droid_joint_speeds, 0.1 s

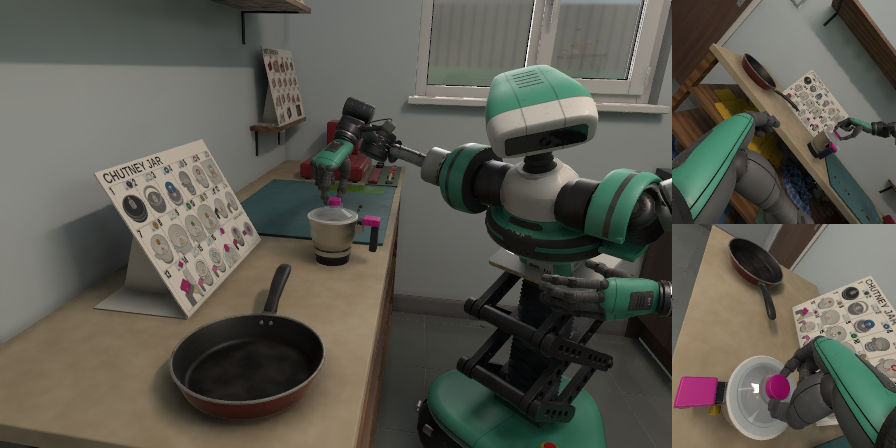R joints -36 110 86 112 92 -77 29, 561 -252 955, 1 -1 -100, 97 25 1, 19, tips 15 23 124, 15 69 125, 6 45 63, -10 43 56, -22 42 51. L joints 58 130 -68 139 38 53 130, 378 228 904, -5 -100 -4, -100 5 2, 96, tips 15 22 118, 21 -115 119, 4 -116 120, -13 -116 117, -28 -112 96. Torso joints 75. Base. Camera 1180 597 1244, -57 -76 -32, -81 59 3

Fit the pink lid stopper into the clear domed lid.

[0.12, 0.13, 0.04, -0.16, 0.11, -0.13, -0.03, 0.72, 0.000, -0.062, 0.000, 0.000, 0.074, -0.001, 0.000, -0.011, 0.040, 0.001, -0.022, 0.041, -0.004, -0.020, 0.031, 0.00, 0.00, -0.01, 0.00, 0.00, 0.01, 0.00, 0.00, 0.000, 0.000, 0.000, 0.000, 0.000, 0.000, 0.000, 0.000, 0.000, 0.000, 0.000, 0.000, 0.000, 0.000, 0.000, 0.001, 0.000, 0.000, 0.00]
